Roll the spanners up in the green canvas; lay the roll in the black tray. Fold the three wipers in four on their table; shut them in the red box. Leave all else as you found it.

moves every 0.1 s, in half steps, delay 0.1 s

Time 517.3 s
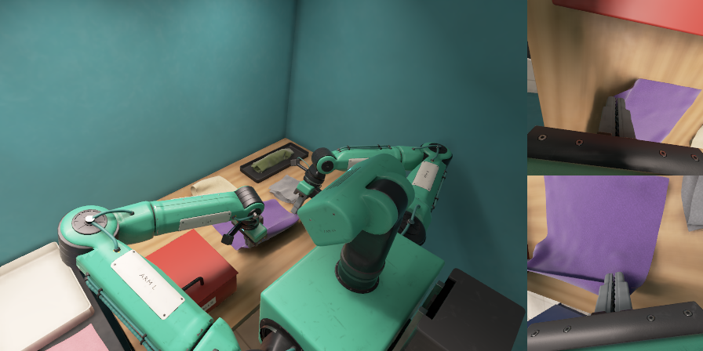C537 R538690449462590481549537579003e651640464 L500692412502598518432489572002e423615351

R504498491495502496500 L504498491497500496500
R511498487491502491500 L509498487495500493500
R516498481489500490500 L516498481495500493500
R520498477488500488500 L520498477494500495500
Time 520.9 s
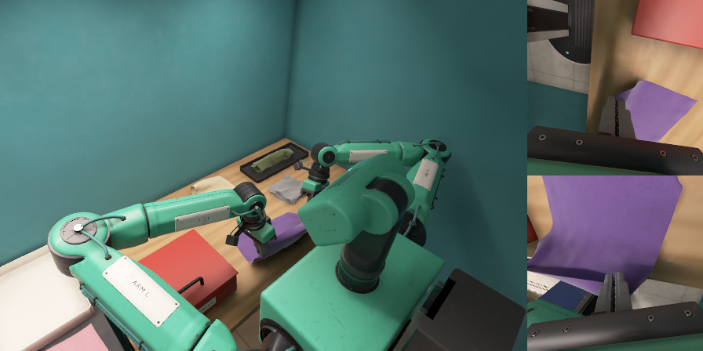C537 R546682436481590461558543569003e649637466 L508683399518598501432511572002e421616348

R473490527506500505500 L473490527505500503500
R477492524506500505500 L475492523505500504500
R482494518506502505500e491492505 L482494518505498504500
R488496512506500505500e495488502 L488496512
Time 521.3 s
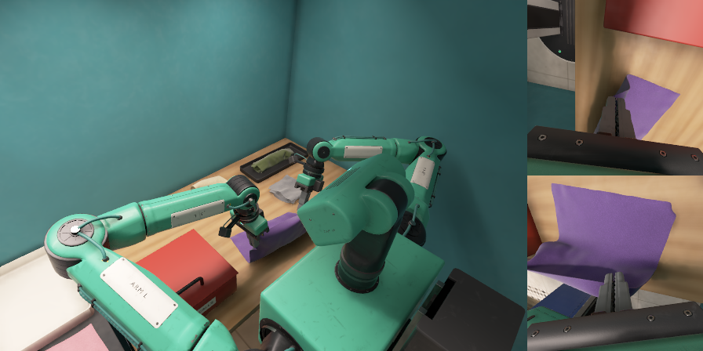C537 R541681442477591465557542571003e646636467 L503682405515599504431508572002e420616347

R493496505505500504500e497494501
L498498499502500501500
L499498497
hold
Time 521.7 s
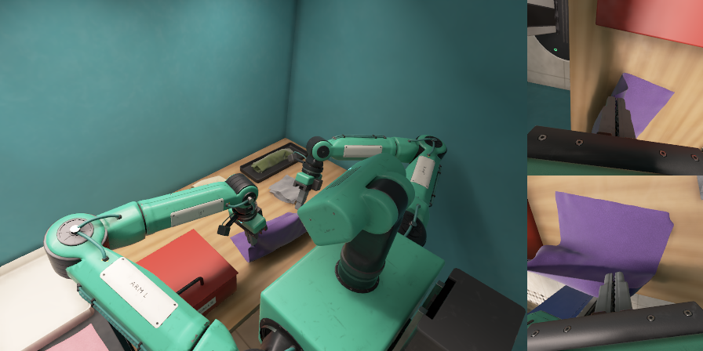C537 R540680443476591466556542572003e646635467 L502682406515599505431506572002e420616347

hold
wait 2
R500498500502508496500 L499500502496504498500
R500500504502516492500 L494500508493508496500
R497504510500520491500 L489504519493508496500
